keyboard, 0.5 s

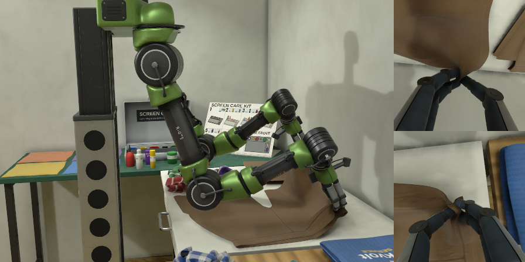R 414 445 1227, 41 91 6, 14 0 -99, 0, tips 0 -14 144, 12 1 147, -12 1 145. L 400 357 1577, 48 87 6, -14 0 99, 0, tips 0 8 145, 12 -6 145, -12 -4 147. Base. Camera 1326, 0 17 99, 100 2 0

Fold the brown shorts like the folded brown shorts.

R> a13 r11 s1 l6 L> a42 r29 s6 i1 l5
